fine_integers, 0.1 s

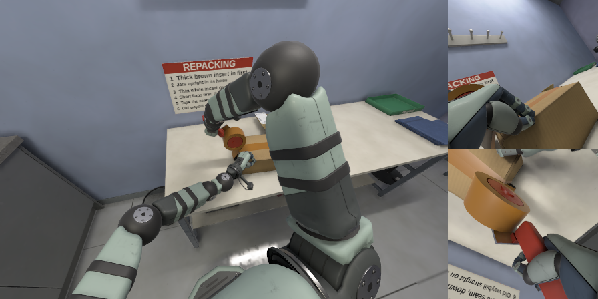R 633 -279 237, 85 -48 -23, -8 32 -94, 0, tips 16 38 101, 16 45 104, 5 24 69, -7 18 66. L 443 -377 115, 7 -76 -64, -55 50 -66, 0, tips 11 -32 104, 18 -39 104, 3 -47 107, -11 -50 102. Base. Head -30 46. Camera 124 -39 647, 60 -34 -72, -49 -87 0
63253,-27880,23671,-7997,18442,-12625,0,1608,3754,10099,1644,4486,10439,519,2363,6950,-684,1843,6563,44270,-37720,11453,8219,-25609,12295,0,1120,-3206,10424,1824,-3860,10427,320,-4672,10663,-1080,-5012,10204,0,0,0,-5165,8019

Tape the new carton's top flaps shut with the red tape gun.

63073,-28453,23689,-8370,18382,-12839,0,1436,5030,9541,1667,3068,9795,541,2264,6282,-694,1819,6125,44445,-37635,10766,8336,-25681,12102,0,1221,-3520,10334,1823,-3858,10417,327,-4146,10464,-1066,-4926,10198,11,-5,3,-5158,8020
